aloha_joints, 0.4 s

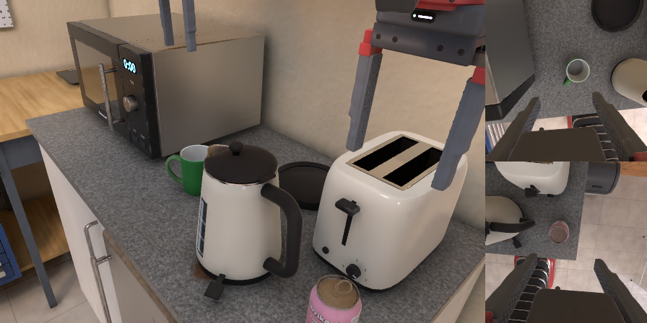R joints 62 36 -30 4 16 -38 4, 645 -303 323, 0 0 -100, 0 -100 0, 80. L joints 22 36 -11 0 10 -36 1, 723 215 329, 3 -5 -100, 0 -100 5, 73. Torso joints 854. Camera 331 -436 490, 57 65 -50, 76 -65 3
[0.389, 0.630, -0.189, 0.008, 0.171, -0.622, 0.025, 0.91, 1.085, 0.620, -0.532, 0.075, 0.278, -0.665, 0.078, 1.00, 0.854]

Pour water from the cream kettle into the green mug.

[0.037, 0.569, -0.041, 0.048, 0.099, -0.583, 0.076, 0.83, 1.088, 0.620, -0.533, 0.076, 0.278, -0.667, 0.079, 1.00, 0.853]
